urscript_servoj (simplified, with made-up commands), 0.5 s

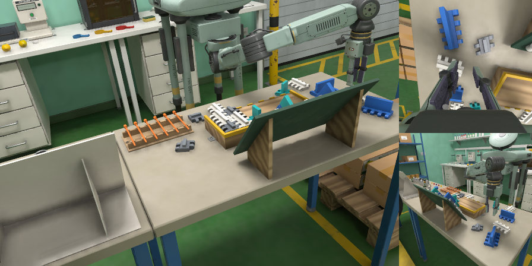R joints 11 112 -80 73 -71 105 -125, 721 277 966, -1 0 -100, 21 -98 0, 32. Torso joints 551. Base. Camera 1553 -634 1462, -81 29 -51, 39 91 -10
servoj([0.1845, 1.9498, -1.3988, 1.2817, -1.2360, 1.8391, -2.1756])
rq_move(186)
set_torso([0.551])
set_base([0.000, 0.000, 0.0000])

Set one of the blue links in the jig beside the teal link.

servoj([-0.0983, 1.8877, -1.5097, 0.8327, -1.3701, 1.8222, -2.5563])
set_base([0.000, 0.000, -0.0001])
